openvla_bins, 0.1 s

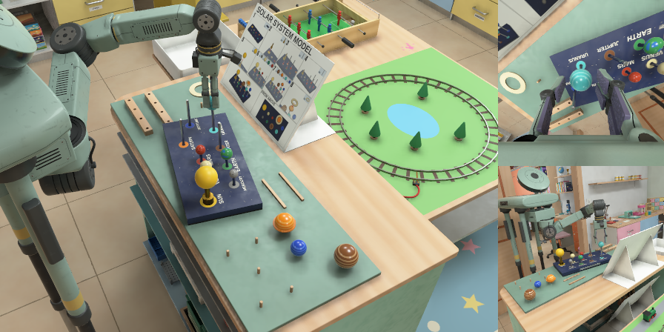R -104 -201 1466, 1 73 69, -7 68 -73, 53. Base. Camera 1029, 0 -73 -69

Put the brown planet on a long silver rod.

133 127 119 128 128 128 148 128 128 128
